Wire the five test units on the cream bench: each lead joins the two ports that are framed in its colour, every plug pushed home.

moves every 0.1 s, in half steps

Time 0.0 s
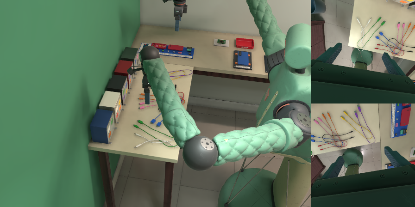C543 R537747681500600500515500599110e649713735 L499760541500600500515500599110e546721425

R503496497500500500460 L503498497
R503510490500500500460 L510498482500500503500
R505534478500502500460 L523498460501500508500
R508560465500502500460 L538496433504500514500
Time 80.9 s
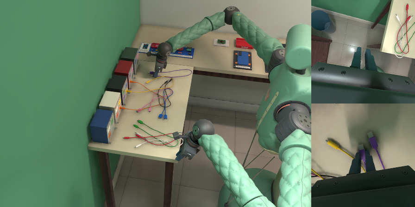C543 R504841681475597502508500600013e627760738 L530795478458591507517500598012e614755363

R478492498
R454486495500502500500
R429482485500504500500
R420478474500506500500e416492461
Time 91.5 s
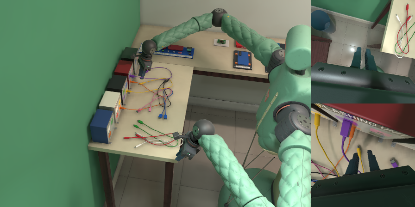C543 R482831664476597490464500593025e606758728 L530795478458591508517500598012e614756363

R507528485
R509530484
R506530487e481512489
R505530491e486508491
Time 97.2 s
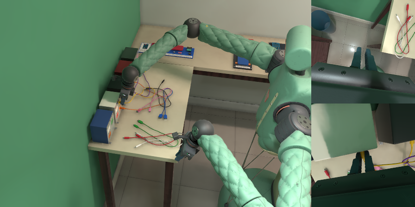C543 R459822595476597505518500598010e560751682 L530795478458591508517500598012e614756364

hold
hold
hold
R503498500500500503500
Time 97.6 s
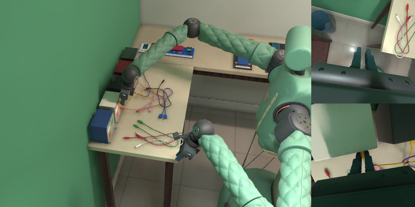C543 R459822595476597505518500598010e560751682 L530795477458591508517500598012e614756363

hold
hold
R504496501499500502515
hold
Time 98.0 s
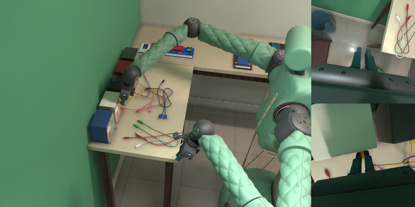C543 R459822595474596505518500598010e561750683 L530795477458591508517500598012e614756363

hold
hold
R502494501
R504482501
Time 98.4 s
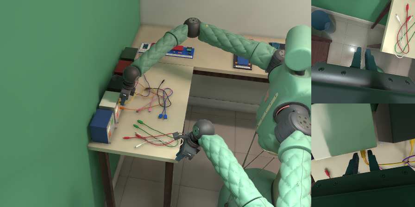C543 R459822595474596505518500598025e561750683 L531795477458591508517500598012e614756363

R510466503498498499500
R528460523
R545464546500496497491
R561476567498496496500
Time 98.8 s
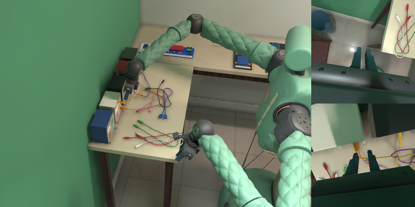C543 R464815599475597504517500599025e565747689 L530795477458591508518500598012e614756363

R569486573498494496500
R572492579500494494500
R574494580500494494500e557498563
R572502579500494494500
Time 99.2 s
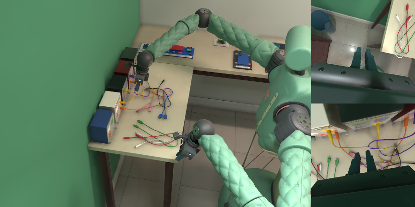C543 R480814617478598502512501599016e578747705 L530795477458591508517500598012e614756363

R571508580500494494500
R567518582500494494500
R564524585500494494500
R561528583500494494500
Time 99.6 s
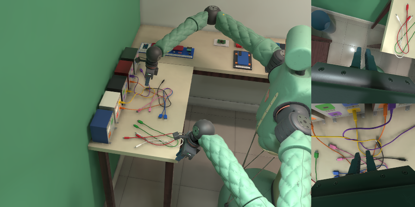C543 R494818634482598501507501600016e593749719 L530795477458591508517500598012e614756363

R561530583500496494500e564518548
R556532573500496494500e556518539
R548534564500496494500e551516532
R534538544501496496500
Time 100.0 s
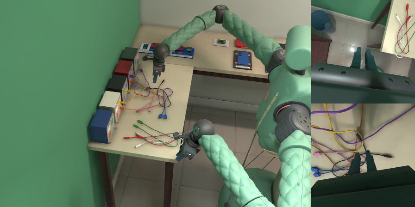C543 R504824647485599500505501600016e607753728 L531795477458590508517500598012e614756363

R518532525
R506518508
hold
R503498500
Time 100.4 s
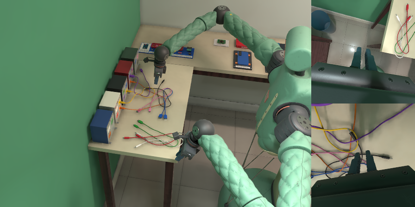C543 R506829650486599500504500600016e610755730 L530795478458591508517500598012e614757363

hold
hold
hold
R498516499500496494497
R498534496499494489497
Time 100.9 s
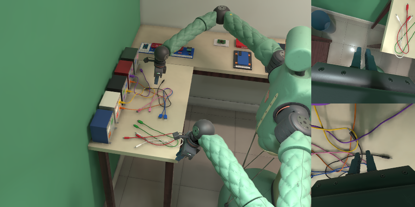C543 R506830650487599500503500600016e609755729 L531795477458591508517500598012e614757363

R498546496500494487500
R500544497501496490500
R501536498500498494500
R503522500
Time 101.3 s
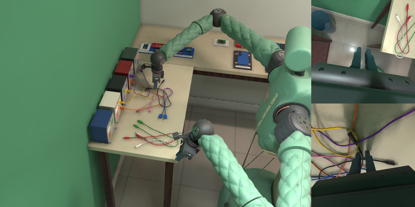C543 R505839649495600500500500600013e605759727 L530795477458591508517500598012e614757363

R503510500
R502502501
hold
R502498501500500500487
